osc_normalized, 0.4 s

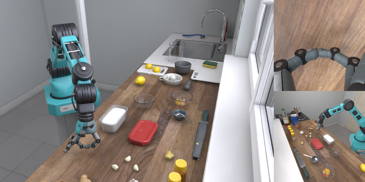R 621 9 41, 19 -11 -98, -31 -95 5, 0, tips 0 -8 107, 19 80 114, 0 4 109, -19 76 116. Camera 1345 -89 674, -81 35 -47, 40 92 -1

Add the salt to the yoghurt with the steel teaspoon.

[0.024, -0.013, -0.108, 0.090, 0.330, -0.006, 1.00, 0.000, 0.000, 0.000, 0.000, 0.000, 0.000, 0.000, 0.000, 0.000, 0.000, 0.000, 0.000]
